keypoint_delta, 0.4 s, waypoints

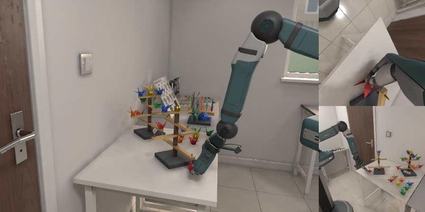R 168 479 910, -14 65 75, -58 56 -59, 0, tips 15 39 125, 16 55 126, 6 43 74. Base. Camera 506, 1 23 97, 100 -3 0

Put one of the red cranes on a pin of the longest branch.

R500487500500500500500500500t500506499i501495499m500500497 B500500500
